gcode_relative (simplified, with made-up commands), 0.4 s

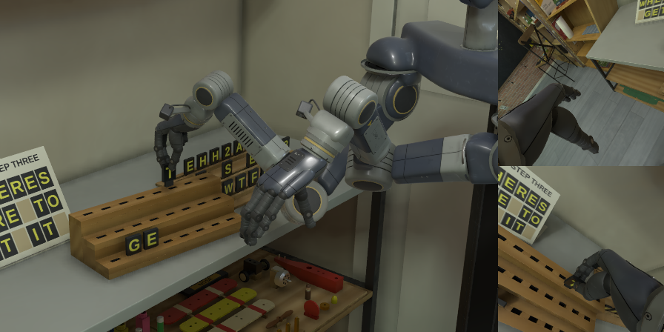R 498 -447 174, 3 -7 -100, 33 -94 8, 3, tips 15 38 124, 24 56 125, 7 56 125, -10 43 56, -22 42 51. L 505 115 261, 0 0 -100, -100 0 0, 96, tips 15 12 123, 21 -106 124, 4 -106 125, -13 -107 122, -28 -104 102. Base. Camera 1078 1220 843, -40 -85 -36, -91 42 2

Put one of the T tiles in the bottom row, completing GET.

T1 G91 G1 X30.2 Y74.9 Z-28.4 A-0.3 B-0.1 C-1.5 S0.1
T2 G91 G1 X0.2 Y0.4 Z-0.1
